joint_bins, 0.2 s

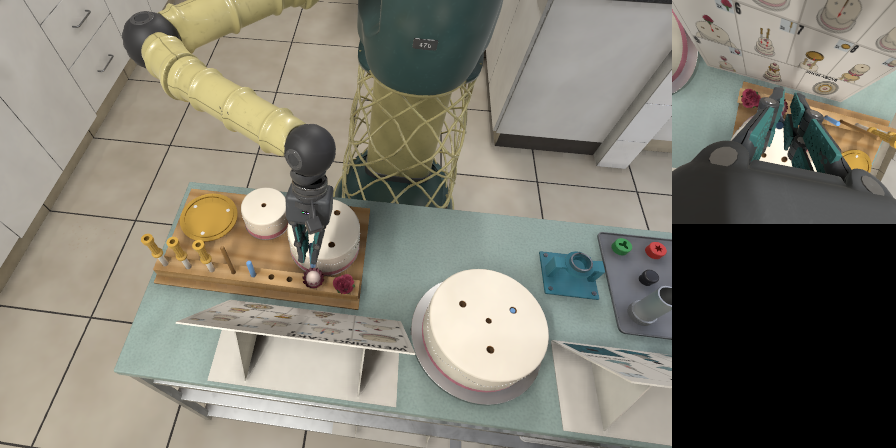R joints 88 48 94 109 -105 -84 60, 777 -180 233, 29 0 -96, 2 -100 0, 11. Torso joints 675. Camera 1182 -50 991, -53 -10 -84, -18 98 -1

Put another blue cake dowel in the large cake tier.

134 113 125 127 132 126 133 0 120
